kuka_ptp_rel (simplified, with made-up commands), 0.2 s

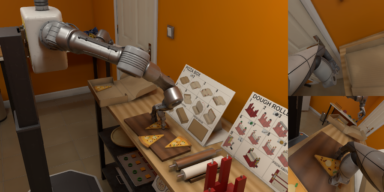R joints 55 73 -87 95 131 -41 -88, 510 -369 32, 0 2 -100, 0 100 2, 64, tips 11 5 134, 26 82 135, 7 88 135, -11 44 69. L joints 16 59 -35 124 22 -70 75, 580 327 147, 8 -16 -98, -96 -26 -4, 0, tips 22 -47 87, 18 -52 135, 7 -48 81, -11 -43 71. Torso joints 893. Base. Camera -99 -1467 810, 39 81 -44, 90 -43 0

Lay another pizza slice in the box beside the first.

R: PTP_REL {A1 1.88, A2 0.90, A3 -1.57, A4 1.03, A5 0.99, A6 0.21, A7 0.09}
R: GRIP(47.9)
R: SET_thumb({thumb_x 1.1, thumb_y -0.5, thumb_z -0.1})
R: SET_index({index_x -0.7, index_y -2.5, index_z 0.4})
R: SET_middle({middle_x 0.0, middle_y 0.3, middle_z 1.0})
R: SET_ring({ring_x 0.0, ring_y 0.1, ring_z -2.2})
L: PTP_REL {A1 0.02, A2 0.13, A3 0.10, A4 0.17, A5 0.15, A6 -0.10, A7 0.03}
SET_torso({t1 -1.3})
